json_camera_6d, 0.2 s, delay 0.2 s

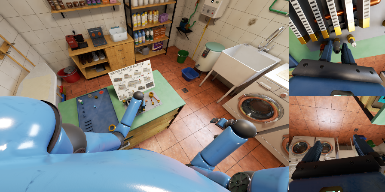R 481 195 608, 30 26 92, -70 -59 40, 94. L -42 128 876, 0 57 82, 100 -1 1, 29. Base. Camera 1718, 0 -57 -82
{"right": {"position": [0.481, 0.195, 0.608], "rotation": [-0.645, 0.765, -0.005, -0.702, -0.589, 0.400], "gripper": 0.094}, "left": {"position": [-0.042, 0.128, 0.876], "rotation": [-0.018, -0.824, 0.566, 1.000, -0.015, 0.010], "gripper": 0.029}, "base": [0.000, 0.000, 0.000]}

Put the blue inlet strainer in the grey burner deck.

{"right": {"position": [0.481, 0.195, 0.608], "rotation": [-0.645, 0.765, -0.005, -0.702, -0.589, 0.400], "gripper": 0.094}, "left": {"position": [-0.042, 0.126, 0.875], "rotation": [-0.018, -0.823, 0.568, 1.000, -0.015, 0.011], "gripper": 0.029}, "base": [0.000, 0.000, 0.000]}
